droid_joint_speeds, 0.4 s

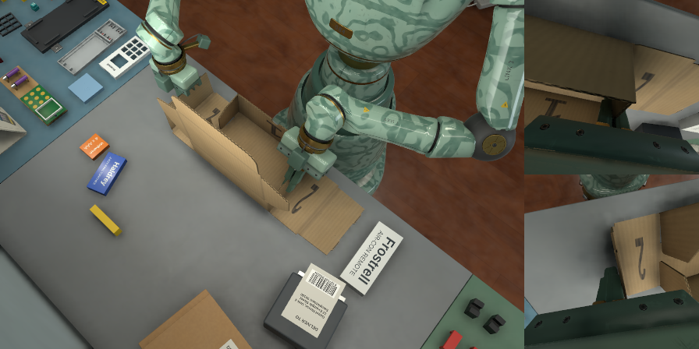R joints 36 36 -46 96 86 -106 73, 445 -209 30, 1 15 -99, 0 99 15, 0. L joints 36 29 -65 107 42 -96 95, 455 115 31, 50 -1 -87, 1 100 -1, 2. Torso joints 356. Base. Camera 791 316 935, -32 -26 -91, -65 76 1

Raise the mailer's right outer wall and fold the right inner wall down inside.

[0.07, -0.17, -0.18, -0.14, -0.20, -0.15, 0.19, 1.00, 0.00, 0.00, 0.00, -0.01, 0.00, 0.01, -0.01, 1.00, 0.000, 0.000, 0.000, -0.002]
